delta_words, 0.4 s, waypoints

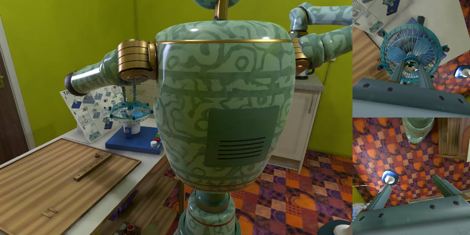R 484 171 943, 0 100 0, -91 -1 41, 110. L -230 339 1055, 1 100 0, 95 -1 31, 36. Base. Camera 573, 0 38 92, 100 0 0

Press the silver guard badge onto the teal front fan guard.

R right 0 L up 2 away 1 open 13 B500500500
